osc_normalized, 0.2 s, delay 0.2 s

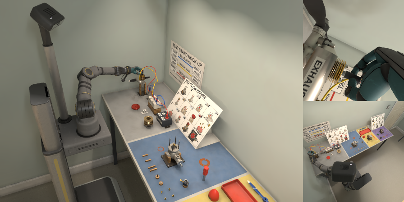R 588 388 195, 79 -51 -33, 58 80 16, 0, tips 12 30 90, 15 47 92, 5 38 53. Base. Camera -76 -1192 1108, 35 75 -57, 91 -41 2

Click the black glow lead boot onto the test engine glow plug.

[0.000, 0.000, 0.000, 0.000, 0.000, 0.000, 0.94, -0.002, -0.011, 0.006, -0.001, 0.015, -0.002, 0.000, 0.000, 0.000, 0.000, 0.000, 0.000]
